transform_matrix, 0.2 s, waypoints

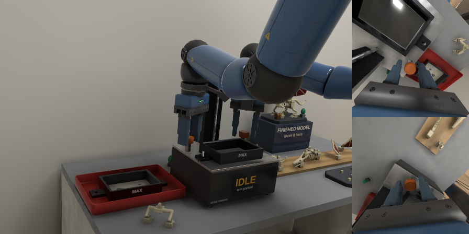R 515 -116 140, 0 0 -100, -81 -59 0, 43. L 544 73 140, 0 1 -100, -28 96 0, 44. Base. Camera -119 660 420, 75 -61 -24, -61 -79 7
right matrix: 0.592 -0.806 0.004 0.515 -0.806 -0.592 -0.004 -0.116 0.005 -0.001 -1.000 0.140; gripper: 0.043
left matrix: -0.961 -0.277 0.002 0.544 -0.277 0.961 0.006 0.073 -0.003 0.005 -1.000 0.140; gripper: 0.044
base: 0.000 0.000 0.000

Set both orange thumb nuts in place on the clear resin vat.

right matrix: 0.591 -0.806 0.002 0.515 -0.806 -0.591 -0.004 -0.116 0.004 0.001 -1.000 0.141; gripper: 0.004
left matrix: -0.961 -0.277 0.001 0.544 -0.277 0.961 0.005 0.073 -0.002 0.005 -1.000 0.141; gripper: 0.004
